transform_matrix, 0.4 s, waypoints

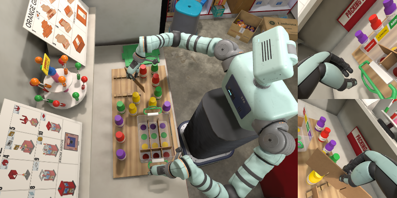R 544 -271 232, -3 3 -100, 92 40 -2, 0, tips 13 33 104, 19 43 106, 4 44 105. L 545 210 164, -1 0 -100, -99 15 1, 14, tips 12 -26 105, 18 -52 105, 3 -53 105. Base. Camera 617 286 1109, -12 -42 -90, -97 25 1
right matrix: -0.397 0.917 -0.032 0.544 0.917 0.398 0.027 -0.271 0.037 -0.019 -0.999 0.232; gripper: 0.000; thumb: 0.013 0.033 0.104; index: 0.019 0.043 0.106; middle: 0.004 0.044 0.105
left matrix: -0.149 -0.989 -0.006 0.545 -0.989 0.149 -0.002 0.210 0.003 0.006 -1.000 0.164; gripper: 0.014; thumb: 0.012 -0.026 0.105; index: 0.018 -0.052 0.105; middle: 0.003 -0.053 0.105
base: 0.000 0.000 0.000

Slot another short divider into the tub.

right matrix: -0.780 0.623 -0.063 0.524 0.622 0.782 0.031 -0.115 0.069 -0.015 -0.998 0.232; thumb: 0.015 0.045 0.100; index: 0.017 0.035 0.102; middle: 0.004 0.040 0.103
left matrix: -0.149 -0.989 -0.006 0.545 -0.989 0.149 -0.003 0.210 0.004 0.005 -1.000 0.164; thumb: 0.013 -0.026 0.105
